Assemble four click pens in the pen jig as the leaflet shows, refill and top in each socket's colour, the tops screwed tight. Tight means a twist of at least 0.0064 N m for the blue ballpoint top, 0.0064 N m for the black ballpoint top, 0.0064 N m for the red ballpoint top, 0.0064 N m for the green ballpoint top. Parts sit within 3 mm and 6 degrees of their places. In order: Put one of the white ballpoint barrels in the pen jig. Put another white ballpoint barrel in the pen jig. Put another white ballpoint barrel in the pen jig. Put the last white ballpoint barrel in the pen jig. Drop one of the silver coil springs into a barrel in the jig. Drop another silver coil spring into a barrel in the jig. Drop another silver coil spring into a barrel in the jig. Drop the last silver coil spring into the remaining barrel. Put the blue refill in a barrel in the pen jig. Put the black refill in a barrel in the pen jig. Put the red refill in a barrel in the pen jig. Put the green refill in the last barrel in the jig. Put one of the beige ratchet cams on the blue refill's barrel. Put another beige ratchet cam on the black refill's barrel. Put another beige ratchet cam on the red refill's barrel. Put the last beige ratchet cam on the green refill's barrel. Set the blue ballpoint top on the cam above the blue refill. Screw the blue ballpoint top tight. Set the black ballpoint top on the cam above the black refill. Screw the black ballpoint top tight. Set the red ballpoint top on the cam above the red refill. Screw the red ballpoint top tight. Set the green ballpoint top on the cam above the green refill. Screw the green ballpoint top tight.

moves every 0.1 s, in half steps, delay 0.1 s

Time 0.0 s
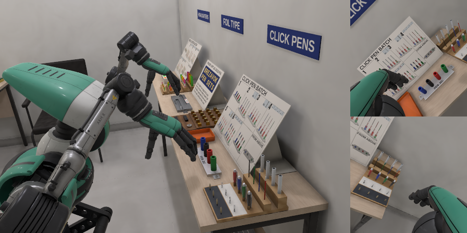C523 R487598419500600500600500498096t515488623i521606624m504606625r487607622l472604602e430584347 L479588514500600501400500503096t515512623i521394624m504394625r487393622l472396602e425588579

hold
B502504504
B507515513
B514530525
R505500512 L505504512 B520543536
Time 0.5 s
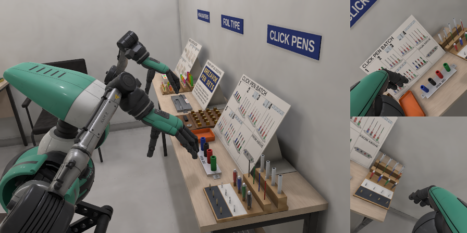C523 R489598424500600501600500500096t515488623i521606624m504606625r487607622l472604602e433584350 L479587518500600501400500501096t515512623i521394624m504394625r487393622l472396602e424588582

B523550543
B523552544
B521547540
B517537532
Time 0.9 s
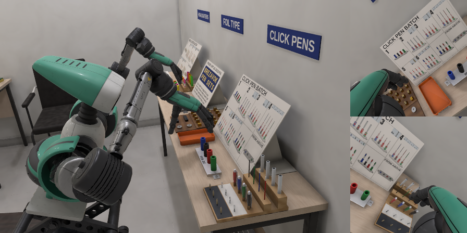C523 R503598464500600500599500513096t515488623i521606624m504606625r487607622l472604602e458584384 L481588556499600500401499488096t515512623i521394624m504394625r487393622l472396602e418588611

B511522520
hold
hold
hold
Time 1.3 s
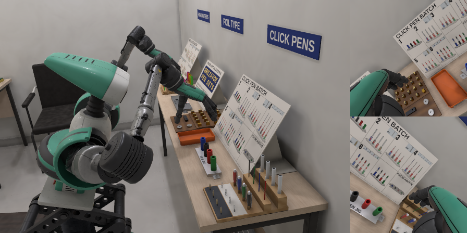C523 R506598474500600500599500516096t515488623i521606624m504606625r487607622l472604602e464584393 L481588565499600500401499485096t515512623i521394624m504394625r487393622l472396602e415588619

hold
hold
hold
hold
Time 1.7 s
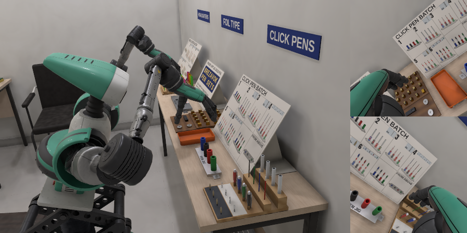C523 R506598474500600500599500516096t515488623i521606624m504606625r487607622l472604602e464584392 L480588565499600500401500485096t515512623i521394624m504394625r487393622l472396602e415588619

hold
hold
hold
R500498500 L500498500
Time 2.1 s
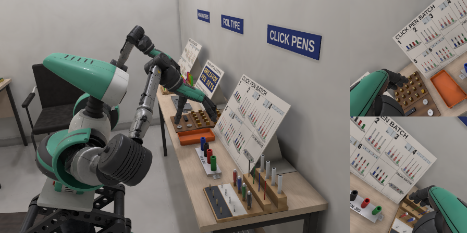C523 R506598473500600500599500516096t515488623i521606624m504606625r487607622l472604602e463584392 L480588565500600501401500485096t515512623i521394624m504394625r487393622l472396602e415588618

R496486500e515508506 L496486500e516502500
R494466499500500498500e531510514 L492466499500500498500e530496499
R494450499e534502520 L494450499e537484496
R496446500e528494523 L496444500502500498500e533474492
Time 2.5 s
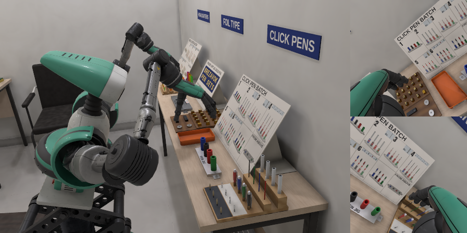C523 R505593473501600501599499516096t515488623i521606624m504606625r487607622l472604602e466586394 L480583564501600500401501485096t515512623i521394624m504394625r487393622l472396602e419588618

R498452500e525496525 L498452500e534478488
R504464500e523502527 L504464500e530482487
R508482501498500502500e519510524 L510480501500500504500e515486494
R506498501e518520522 L508496503e503494494
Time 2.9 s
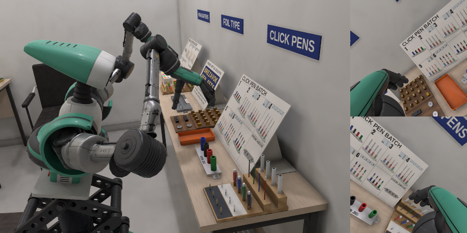C523 R505583473501600501599499516096t515488623i521606624m504606625r487607622l472604602e471585398 L480574564501600501401501485096t515512623i521394624m504394625r487393622l472396602e425584616

R502504500e513518514
hold
R500496500500500500500
hold
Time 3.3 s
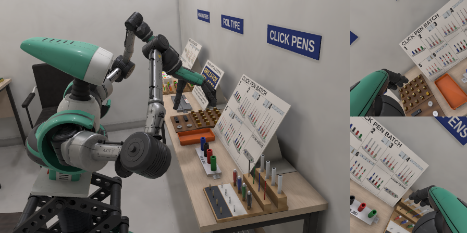C523 R506584473500600500599500516096t515488623i521606624m504606625r487607622l472604602e474588401 L480574565499600501401499485096t515512623i521394624m504394625r487393622l472396602e425583616

hold
hold
Ri501500500m501500500r500484501l500495502
Ri502500500r500456492l502471507
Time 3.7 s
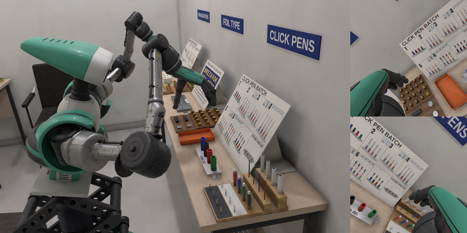C523 R506584473500600500599500516096t515488623i521606624m504606625r487606622l472604602e474587401 L480574565499600501401500485096t515512623i521394624m504394625r487393622l472396602e426583616

R500500500i502500500m502500500r502438465l506442491
Rr503453448l507442463
Rr502479458l505468455
Rl501493467
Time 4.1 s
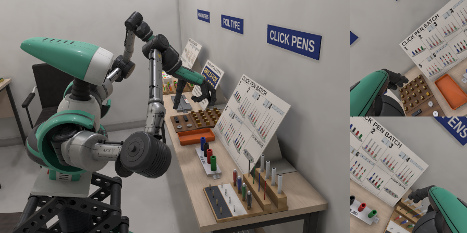C523 R506584473500600500599500516096t515488623i523606624m506606625r490540580l479540582e474588401 L480574565499600501401500485096t515512623i521394624m504394625r487393622l472396602e426583616

Rl500500489
Rt500501500i501495501m500498500r500500496l500500495 L500500500t500499500i500501500m500502500r500502500l500501501
R511506493500506500500t500507501i501490501m500493500e493496491 L504512498499504494500t500493501i500507501m500507500r500507500l500505503e479506510
R524516483500512500500t500511501i500486501m500488500e484492480 L508528497495512487500t500489501i500512501m500512500r500512500l500508504e457514521
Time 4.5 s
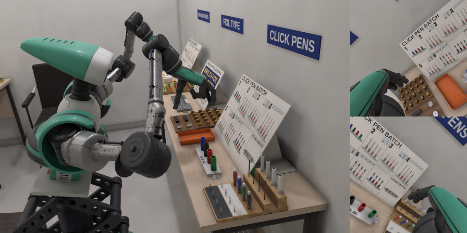C523 R506584473500600500599500516096t515489623i524602625m506605625r490540568l478539561e474588401 L480574565500600500401500485096t515511623i521396625m504395625r488395622l472396603e426583616

R544530471500520500500t500514501i500488500m500488500e475490469 L513546495494518481500t500485501i500514501m500512500r500512500l500508504e436530531
R557542460500526498500t500512500i500489500m500488500e468488462 L517556496492522479500t500487500i500512500m500512500r500512500l501508504
R570550452500532498500t500512500i500489500m500488500e475496471 L521560496491524477500t500488500i500511500m500512500r500512500l501507503
R577554446498536496500t500513500i500489500m500488500e486512480 L521560496489526475500t500487500i500511500m500512500r500512500l501510502
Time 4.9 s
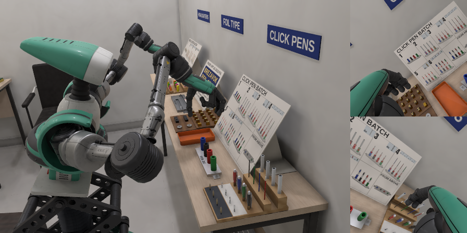C523 R515591467500600500600500501069t515504624i524586626m506590625r490540567l478539560e470586396 L484584564512599496401512498069t515495624i521412626m504410625r488410622l472407608e415588621

R577558446498536498500t500506500i500495500m500489500e497520492 L521562496491526475500t500487500i500512500m500512500r500512500l500512501
R577556446498536498500t500504500i500496500m500495500e500520496 L521562496491526475500t500489500i500512500m500512500r500512500l500511500
R577556446498536498500t500503500m500497500e504520500 L521562496491526475500t500491500i500512500m500512500r500512500l499510500
R579556447498536496500e507520505 L521562496489526475500t500491500i500513500m500512500r500512500l500510500
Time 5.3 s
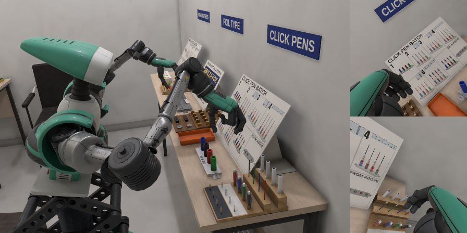C523 R531602456501600499597499476050t515513624i524578626m506578625r490540567l478539560e468588393 L489596562527595486405529514039t515480624i521427626m504426625r488425622l473421609e397594624

R579556447498536496500t500504500i500497500m500496500r500501499e511520509 L521562496489524475500t500491500i500513500m500512500r500512500l500511500
R579556447498536496500t500501500i500500499m500499500e514514516 L521564496489524475500t500490500i500506500m500508500r500505500l500511500
R576558448498536496500i500501500 L521564496491526475500t500491500i500505500m500506500r500506500l500505500
R576556448498536496500 L520562498491526475500t500496500l500506500
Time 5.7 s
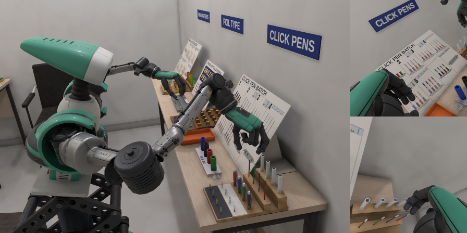C523 R547614446502600498588497453044t515517624i524576625m506576625r490540566l478539560e470592395 L494609561539588473415546527015t515469625i521440626m504439626r488437622l472435610e383594623

R568552453498532498500 L520558498491522477500i500503499
R559542462498528498500 L518552498490520479500t500499500i500501500m500501500
R550534470498524498500 L518546500492518481500
R539528474498520498500 L514542500494516481500i500499500
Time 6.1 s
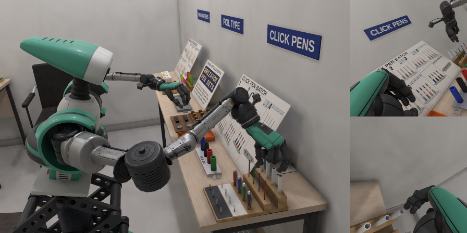C523 R561623437502600497576496435046t515516624i524577626m506577625r490540566l478539560e474595401 L498620560547579461429560536010t515466625i521442626m504441626r488441622l472439610e381594622

R528522481498514498500 L512534499496514483500t500499500
R515512490 L508520499497508490500
R507502495500502498500
hold
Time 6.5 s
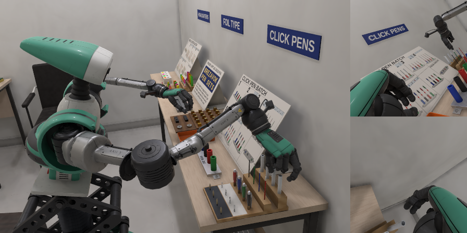C523 R566627433503600496571495429046t515516624i524577626m506577625r490540566l478539560e477596405 L500626560551574455437567539009t515465625i521442625m504441626r488441622l472439610e384598623

hold
hold
R500500502
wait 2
R498512502t500503500i500496500m500496500
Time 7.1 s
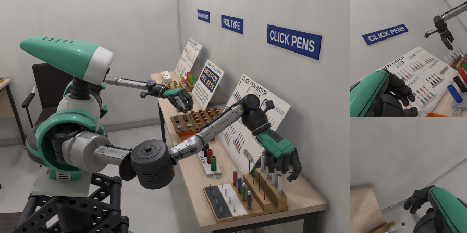C523 R566627433503600497570495429046t515516624i524577626m506577625r490540566l478539560e477596405 L500625560551574455437567540008t515465625i521442625m504441626r488441622l472439610e384598623

R496526502t500505500i500495500m500495500
R496528502i500494500m500495500
R498518502t500504500i500494500m500495500
Rt500504500i500494500m500495500
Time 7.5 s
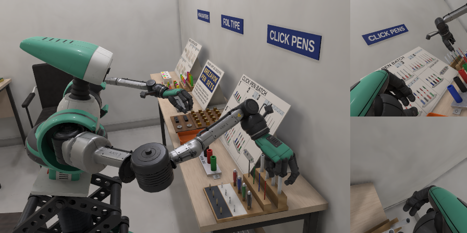C523 R566632434503600497571495429035t515521624i524571626m506571625r490540566l478539560e476598404 L500625560551574455437567540008t515465625i521442625m504441626r488441622l472439610e384598623

R498502500t500504500i500494500m500495500
Rt500504500i500494500m500495500
Rt500505500i500494500m500495500
Rt500505500i500494500m500495500
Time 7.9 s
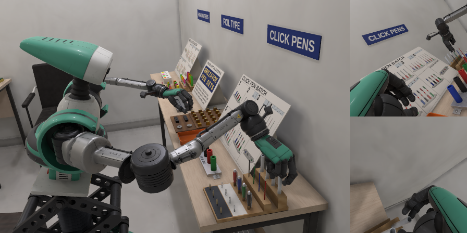C523 R565632434503600497571495429025t515525625i524564626m506565625r490540566l478539560e476598404 L500625560551574455437567540008t515465625i521442625m504441626r488441622l472439610e384598623

R500500500t500505500i500494500m500495500
Rt500505500i500494500m500495500
Rt499505500i500494500m500495500
Rt499505500i500493500m500495500
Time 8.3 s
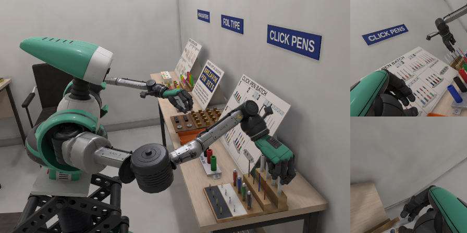C523 R566632434503600497570495429012t516531625i524557626m506559626r490540566l478539560e476598404 L500625560551574455437567540008t515465625i521442625m504441626r488441622l472439610e384598623

Rt500505500m500495500
Rt500505500m500495500
R500498500t500502499i499496499m500499499
R500494500t501506498i499495498m500498498r500500499l501500499
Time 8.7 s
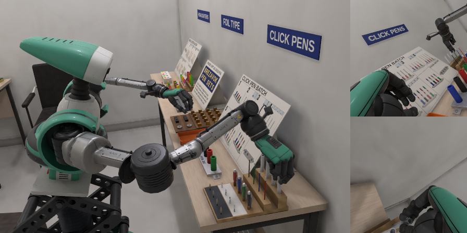C523 R566632434503600497570495429003t515535625i524552626m506554626r490540566l478539560e476598404 L500625560551574455437567540008t515465625i521442625m504441626r488441622l472439610e384598623

R500490500r500500497l501500497
R500474500t501507498m500497499
R500456500t500505499r500500497l500500497
R500430500r500501498l500501498e503468506
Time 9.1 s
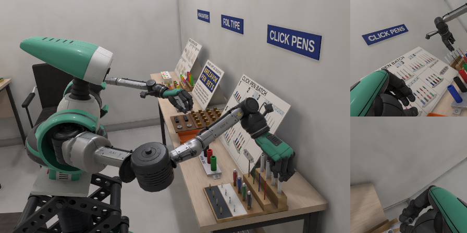C523 R566629434503600497570495429001t515536624i524549625m506555625r490540563l479539557e477598404 L500625560551574455437567540008t515465625i521442625m504441626r488441622l472439610e384598623

R498414502m500496499r500501498e507458513
R495400507i500498500
R490398519
R475422545
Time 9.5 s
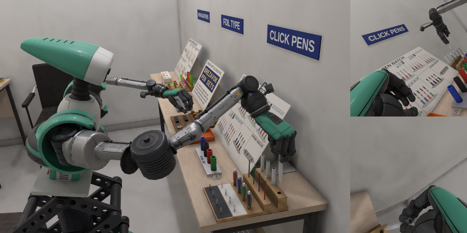C523 R565609435503600497571495429001t515536625i525549625m506554626r490541561l479540555e478589408 L500625560551574455437567540008t515465625i521442625m504441626r488441622l472439610e384598623

R461452572
R453480589e511488527
R451492595t501506498r500500499e511488529
R449498597500502500500m500496497l500500499e507478529
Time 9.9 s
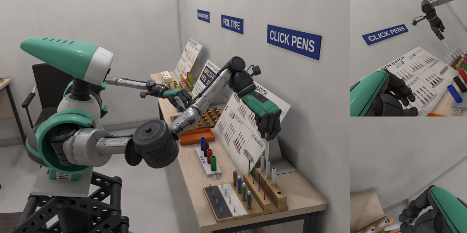C523 R557603449504600496571495429001t515536625i525549625m506554626r490541561l479540555e479586412 L500625560551574455437567540008t515465625i521442625m504441626r488441622l472439610e384598623

R447500596e504460533
R447500596m500496498e500452534
R449498597e501446542
R449498597e496444552
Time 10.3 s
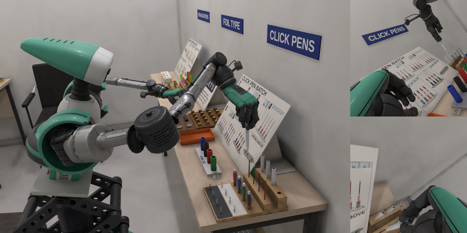C523 R546603469504600496570494429001t515536624i525549625m507554625r490541560l478540554e480579418 L500625560551574455437567540008t515465625i521442625m504441626r488441622l472439610e384599623

R449496597e490438555
R447496596e489442563
R449496597e484444569
R449498597e477444574
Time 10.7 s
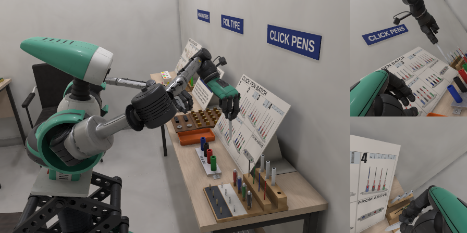C523 R536603488504600496570495429000t515536624i525549625m507554626r490541560l478540554e479568430 L500625560551574455437567540008t515465625i521442625m504441626r488441622l472439610e384598623

R449498595e473446579
R447498595e478466582
R449496595e485486579
R449502593e487498577
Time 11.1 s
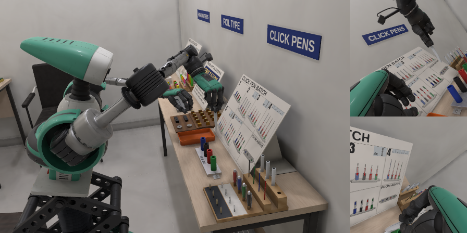C523 R525603507503600496570495428000t515536624i525549625m507554626r490541560l478540554e474558446 L500625560551574455437567540008t515465625i521442625m504441626r488441622l472439610e384598623

R454510587e485502575
R464534566e500522552
R477554542e519544528
R490560517e527550507
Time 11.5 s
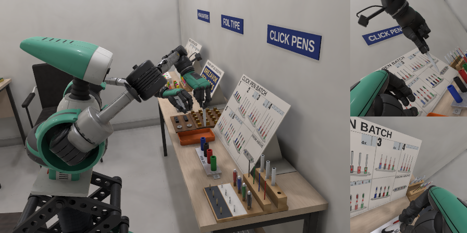C523 R516607523503600496570495428000t515536624i525549625m507554626r490541560l478540554e472559460 L500625560551574455437567539008t515465625i521442625m504441626r488441622l472439610e384598623

R497546506e520536500
R500524500
hold
R498502500500500498500
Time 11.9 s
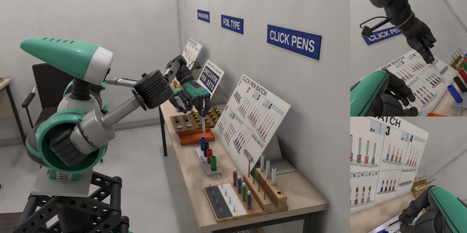C523 R516615524503600496570495428000t515536624i525549625m507554626r490541560l478540554e476566461 L500625560551574455437567540008t515465625i521442625m504441626r488441622l472439610e384598623

hold
hold
hold
hold
R498502498500500502500
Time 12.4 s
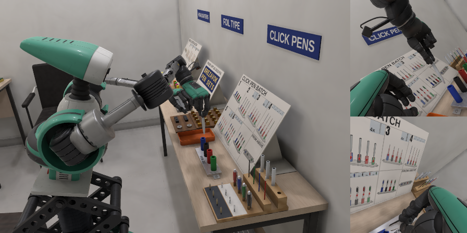C523 R516615524504600496570495428000t515536624i525549625m507554626r490541560l478540554e477566461 L500625560551574455437567540008t515465625i521442625m504441626r488441622l472439610e384598623

R498506498
R496510498498500502500
R496510498498500502500
R496510498498500504500
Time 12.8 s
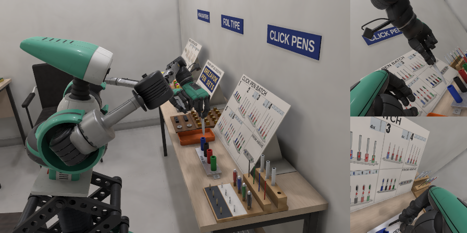C523 R515617524503600495570495429000t515536624i525549625m507554626r490541560l478540554e477567461 L500625560551574455437567540008t515465625i521442625m504441626r488441622l472439610e384598623

R496512498498500504500
R498524498
R500538498
R500548500
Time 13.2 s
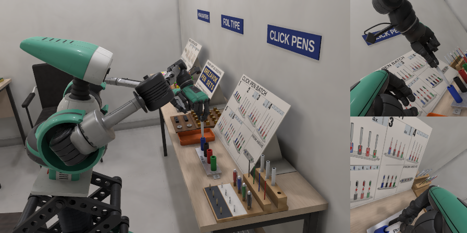C523 R515621523501600494570495429000t515536624i525549625m507554626r490541560l478540554e477568461 L500625560551574455437567540008t515465625i521442625m504441626r488441622l472439610e384598623

R500552500
R500548500
R498540500
R498522500
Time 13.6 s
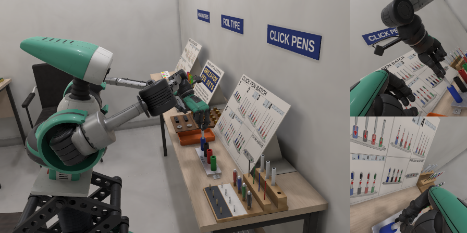C523 R515631523501600494570495429000t515536624i525549625m507554626r490541560l478540554e479573461 L500625560551574455437567540008t515465625i521442625m504441626r488441622l472439610e384598623

hold
hold
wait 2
R500500500t501504499i499499500
R500502500t500501500m500499500
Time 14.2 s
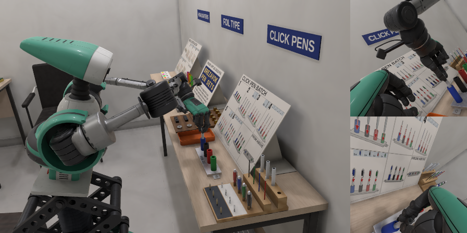C523 R515632523501600494570495429000t515536624i525549625m507554626r490541560l478540554e480574461 L500625560551574455437567540008t515465625i521442625m504441626r488441622l472439610e384598623

Rt500499500i500501500m500501500
Rt500499500m500502500
Rt500499500i502506502m500502500
R500496500t500498500i501506502m500503500e498492502
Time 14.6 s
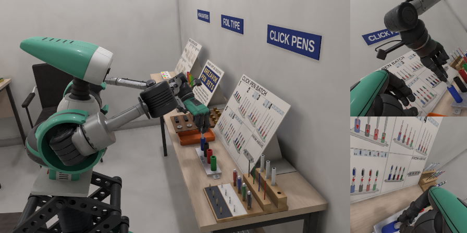C523 R515633523501600494570495429003t515534625i524548625m507556626r490541560l478540554e480575461 L500625560551574455437567540008t515465625i521442625m504441626r488441622l472439610e384598623

R500480500t500495500i501508500m500506500r500500501l500500501e494484501
R500460496t500490499i501515499m500511499r500500502l500499502e493478495
R508438485t500486500i501519499m500514500r500499504l501499504e485456490
R518434468t500485500i500520500m500515500r500499504e485452472
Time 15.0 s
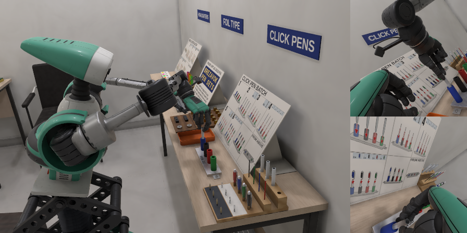C523 R515629523501600494570495429015t515529624i525557626m507562626r490541561l478540555e479572461 L500625560551574455437567540008t515465625i521442625m504441626r488441622l472439610e384599623

R535452440t500490500i498513500e496464449
R548482417500500500500t500497500i498506500r500500502l500500502e508488428
R557498404e509496419
R557502404e507502420
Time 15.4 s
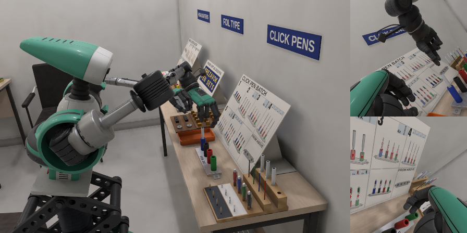C523 R521620513501600494570495429046t515516624i524577625m507577626r490540565l479539559e478565452 L500625560551574455437567539008t515465625i521442625m504441626r488441622l472439610e384598623

R557498406500500498500e501500422
R555500406e498502427
R555500406500500498500e496506429
R557500404e493506435
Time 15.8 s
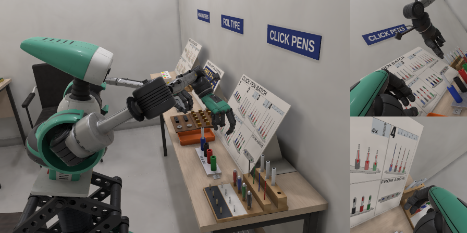C523 R533620494502600495570495429045t515517624i524577626m507577626r490540566l479539560e479565436 L500625560551574455437567540008t515465625i521442625m504441626r488441622l472439610e384599623

R557500404e493510439
R555500404500500498500e491508443
R555500406e490514445
R555500406502500498500e494522449
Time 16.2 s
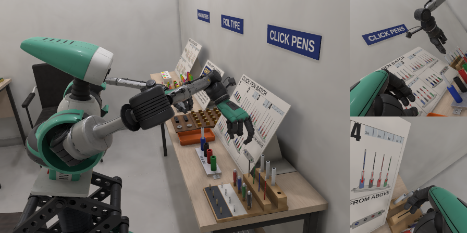C523 R546620472502600495570495429045t515517624i524577626m507577626r490540566l479539560e477568421 L500625560551574455437567540008t515465625i521442625m504441626r488441622l472439610e384598623

R555500406e493524453
R555500406e492518461
R553506411e493514471
R545512421e495516475
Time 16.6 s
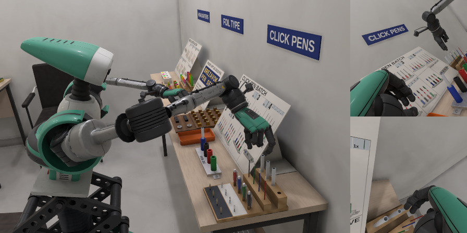C523 R557620456502600497570496429045t515517624i524577626m507577626r490540566l479539560e476571415 L500625560551574455437567540008t515465625i521442625m504441626r488441622l472439610e384599623

R531522445e496516481
R518526470e499516488
R507518491e500504498
R502506498500500498500e500502498
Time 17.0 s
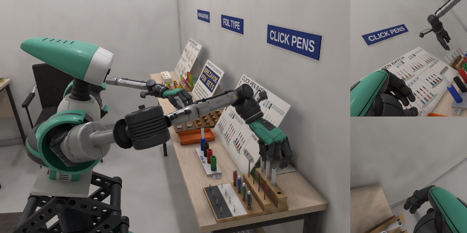C523 R564625443503600497570496429045t515517624i524577626m507577626r490540566l479539560e476574411 L500625560551574455437567540008t515465625i521442625m504441626r488441622l472439610e384599623

R498500502
hold
hold
hold
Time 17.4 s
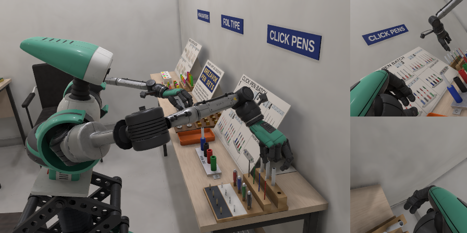C523 R564625444503600497570495429045t515517624i524577626m507577626r490540566l479539560e476575411 L500625560551574455437567540008t515465625i521442625m504441626r488441622l472439610e384598623

hold
hold
R500498500
R500496500
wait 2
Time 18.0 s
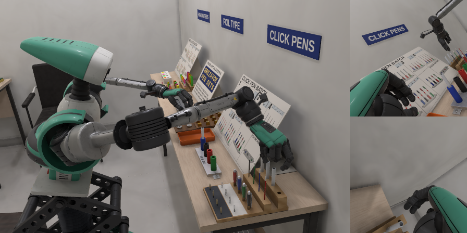C523 R564625444504600497570495429045t515517624i524577626m507577626r490540566l479539560e476575411 L500625560551574455437567540008t515465625i521442625m504441626r488441622l472439610e384598623

hold
R498512500t500505500i500497500m500497500
R498526500t500507500i500495500m500494500
R498534498i500495500
R500532498t500505500i500495500m500494500
